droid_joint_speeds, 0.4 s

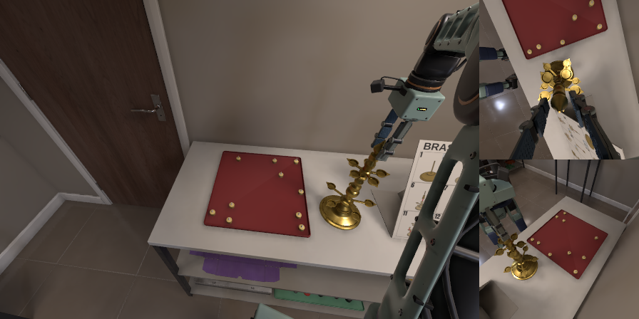R joints -8 24 -17 81 7 76 70, 553 -41 345, 0 0 -100, 98 18 0, 43. Torso joints 407. Camera -4 166 727, 66 27 -70, 38 -93 0

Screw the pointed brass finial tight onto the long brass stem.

[0.25, -0.01, 0.35, -0.01, -0.15, 0.00, -1.87, 0.69, 0.000]
